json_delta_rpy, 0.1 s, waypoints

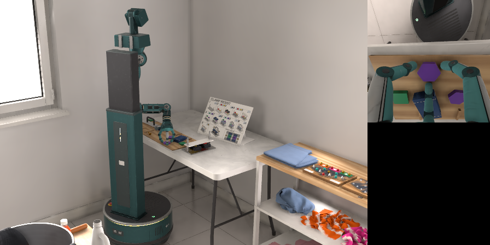R 137 -186 24, 0 0 -100, 83 56 0, 58, tips 0 -37 152, 33 19 152, -32 19 152. Base. Camera -2678 -1930 1288, 82 47 -32, 49 -87 0

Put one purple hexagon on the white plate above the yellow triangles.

{"arm": {"position": {"x": 0.0, "y": 0.1, "z": -0.4}, "rotation": {"roll": -0.1, "pitch": 0.1, "yaw": 0.4}, "grip": 0.38, "thumb": {"thumb_x": 0.0, "thumb_y": 3.0, "thumb_z": 0.0}, "index": {"index_x": -2.0, "index_y": -1.0, "index_z": 0.0}, "middle": {"middle_x": 2.9, "middle_y": -1.9, "middle_z": 0.0}}}
